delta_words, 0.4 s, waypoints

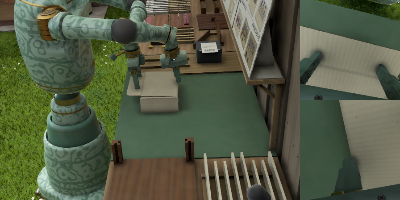R 64 874 1628, 17 99 -1, -98 17 4, 0. L -111 869 1631, 10 100 0, 5 0 100, 100. Base. Camera 1759, -3 51 86, 100 7 0

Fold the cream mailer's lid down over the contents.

R left 2 up 6 tipaway 0 L right 2 down 1 tipaway 0 open 1 B500500500
